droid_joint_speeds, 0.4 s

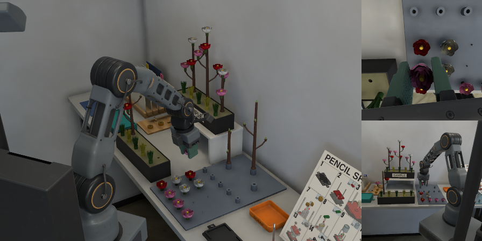R joints 14 20 113 -4 37 15, 487 -116 935, 16 -8 -98, -45 -90 1, 29. Torso joints 477. Camera -777 -683 1816, 79 37 -48, 41 -91 -3

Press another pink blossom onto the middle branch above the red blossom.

[-0.43, 0.08, -0.47, -0.04, 0.42, 0.41, 0.72, 0.000]
